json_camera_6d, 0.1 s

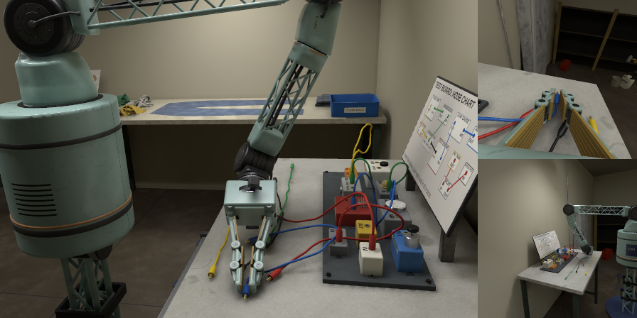R 15 242 828, -7 69 -72, -99 2 11, 12. Base. Camera 501, -5 -95 -31
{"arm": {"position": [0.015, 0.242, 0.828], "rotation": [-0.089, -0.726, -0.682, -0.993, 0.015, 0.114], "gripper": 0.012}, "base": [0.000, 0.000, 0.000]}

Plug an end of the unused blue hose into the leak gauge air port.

{"arm": {"position": [0.015, 0.235, 0.825], "rotation": [-0.089, -0.726, -0.681, -0.993, 0.015, 0.114], "gripper": 0.000}, "base": [0.000, 0.000, 0.000]}
